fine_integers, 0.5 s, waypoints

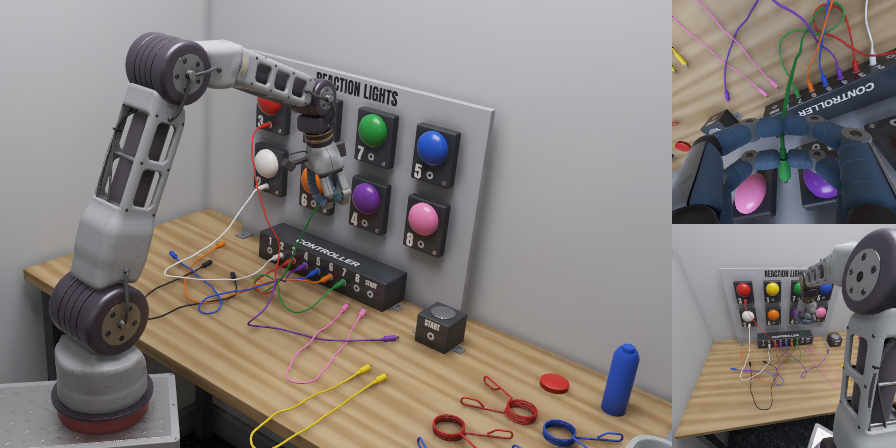R 635 -476 258, 6 -24 -97, 98 22 0, 0, tips 18 -7 130, 18 5 130, -18 10 129, -18 -12 129. Base. Camera -925 -73 893, 89 -24 -39, -23 -97 8
63527,-47585,25764,18356,22902,-2323,0,1797,-728,12985,1842,519,13023,-1842,992,12863,-1842,-1153,12854,0,0,0

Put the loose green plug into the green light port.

67339,-51044,30264,13848,25010,-2220,0,1819,1312,11270,1842,-2546,10187,-1842,-1844,10481,-1842,1699,10578,1,-1,-1
